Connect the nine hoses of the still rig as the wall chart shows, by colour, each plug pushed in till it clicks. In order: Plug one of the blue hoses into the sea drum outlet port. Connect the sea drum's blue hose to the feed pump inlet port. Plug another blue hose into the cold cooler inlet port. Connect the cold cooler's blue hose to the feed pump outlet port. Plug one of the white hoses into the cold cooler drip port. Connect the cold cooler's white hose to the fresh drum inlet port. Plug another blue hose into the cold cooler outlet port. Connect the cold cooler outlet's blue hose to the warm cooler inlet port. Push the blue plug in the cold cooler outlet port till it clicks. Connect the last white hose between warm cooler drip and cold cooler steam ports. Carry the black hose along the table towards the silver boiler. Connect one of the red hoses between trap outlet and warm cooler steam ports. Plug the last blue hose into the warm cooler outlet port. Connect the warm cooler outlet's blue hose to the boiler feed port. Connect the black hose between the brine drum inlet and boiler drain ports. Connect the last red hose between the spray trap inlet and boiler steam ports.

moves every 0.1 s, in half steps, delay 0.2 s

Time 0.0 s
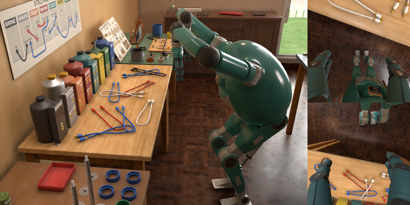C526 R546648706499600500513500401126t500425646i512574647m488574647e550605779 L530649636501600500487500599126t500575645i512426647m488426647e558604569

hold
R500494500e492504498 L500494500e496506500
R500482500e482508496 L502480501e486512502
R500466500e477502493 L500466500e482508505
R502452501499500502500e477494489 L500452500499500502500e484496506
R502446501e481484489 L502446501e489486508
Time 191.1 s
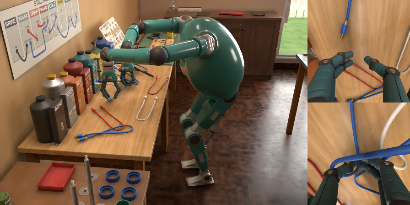C526 R457692706497600501411497546003t500491644i512511646m488510646e473622777 L440684644504600494596495474026t500522645i512479646m488479646e505617616

hold
R500500500
hold
hold
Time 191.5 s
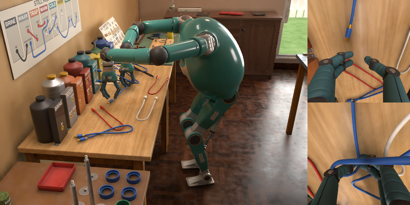C526 R456693705497600501409497542003t500491644i512511646m488510646e473622777 L440684644504600494596495474026t500522645i512479646m488479646e505617616

L498502513500504500500
L498504526500508500500
L494506544500516500500
L492510556500524500500
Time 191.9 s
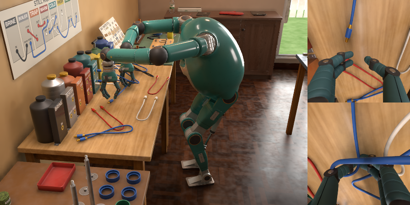C526 R456693705497600501409497542003t500491644i512511646m488510646e473622777 L440684646503600494596495472026t500522645i512479646m488479646e504618618

L492514561500528500500
L494522557500528500500
L497536538500522500500
L498546517500514500500
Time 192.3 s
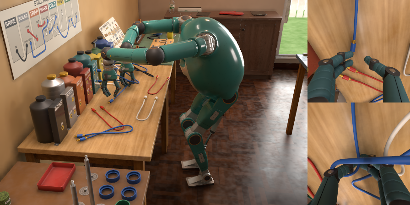C526 R456693705497600501409497542003t500491644i512511646m488510646e473622777 L439687658502600493589495455026t500522645i512479646m488479646e500620624

L500542504
L499530502502502501500
L500516500e499500502
L500506500e499496502
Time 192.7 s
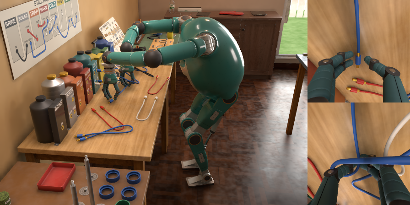C526 R456693705497600501409497542003t500491644i512511646m488510646e473622777 L438695662502600493585495447026t500522645i512479646m488479646e499625626

hold
hold
hold
hold
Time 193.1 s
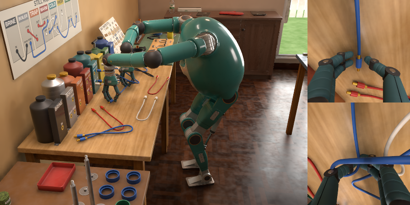C526 R456693705497600501409497542003t500491644i512511646m488510646e474622777 L438697662502600494585495447025t500522645i512479646m488479646e499625626

L500502500i500499501
L500504500
L500506500
L500500500
Li500498501
hold
Li500498501
hold
